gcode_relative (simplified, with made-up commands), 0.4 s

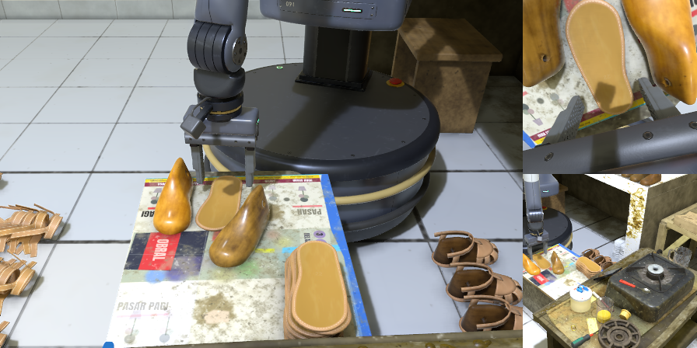R 475 -47 327, 0 1 -100, 22 -97 -1, 72. Camera 1092 238 789, -78 -28 -56, -34 94 0

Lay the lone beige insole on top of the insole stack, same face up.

G91 G1 X0.6 Y-0.7 Z-3.6 A-0.5 B-0.1 C0.0 S72.0
